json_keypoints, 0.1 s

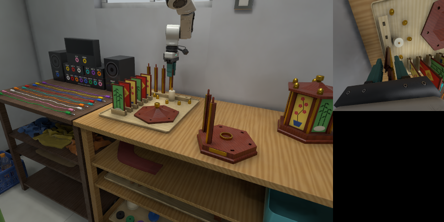R 923 -20 150, -1 0 -100, -100 -3 1, 34. Base. Camera -140 -537 415, 82 42 -39, 46 -89 3
{"arm": {"points": [923.9, -20.0, 269.5, 950.1, -19.1, 149.4, 896.3, -20.8, 149.7]}, "base": [0.0, 0.0, 0.000]}

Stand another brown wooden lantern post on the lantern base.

{"arm": {"points": [923.9, -20.0, 262.1, 938.4, -19.5, 142.0, 908.5, -20.4, 142.2]}, "base": [0.0, 0.1, 0.000]}
